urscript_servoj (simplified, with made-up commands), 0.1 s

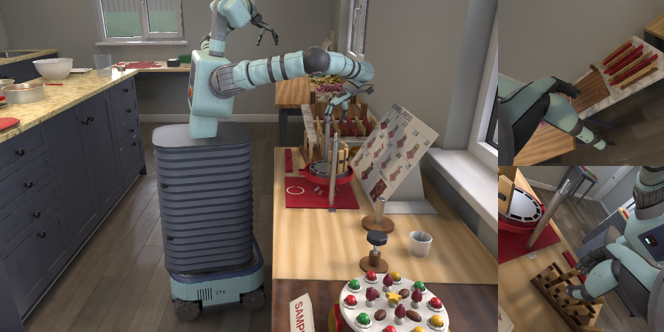R joints 107 57 -103 76 -97 132 -15, 490 -259 195, 0 -1 -100, -100 -1 0, 30, tips 13 18 104, 18 61 105, 3 60 105. L joints -9 100 64 111 138 -116 66, 378 415 429, 0 0 -100, -100 0 0, 81, tips 13 10 103, 18 -89 104, 3 -90 105. Torso joints 203. Base. Camera -134 -1648 629, 18 91 -39, 98 -20 -2
right: servoj([1.8635, 1.0015, -1.8007, 1.3199, -1.6902, 2.3048, -0.2549])
right: rq_move(160)
right: set_thumb([0.013, 0.018, 0.104])
right: set_index([0.018, 0.061, 0.105])
right: set_middle([0.003, 0.060, 0.105])
left: servoj([-0.1639, 1.7374, 1.1209, 1.9293, 2.4109, -2.0211, 1.1542])
left: rq_move(0)
left: set_thumb([0.013, 0.010, 0.103])
left: set_index([0.018, -0.089, 0.104])
left: set_middle([0.003, -0.090, 0.105])
set_torso([0.203])
set_base([0.000, 0.000, 0.0000])

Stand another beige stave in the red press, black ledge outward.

right: servoj([1.7810, 0.9254, -1.6682, 1.3420, -1.6087, 2.1891, 0.0392])
right: set_thumb([0.013, 0.019, 0.104])
right: set_middle([0.003, 0.061, 0.105])
set_base([0.000, 0.000, 0.0002])
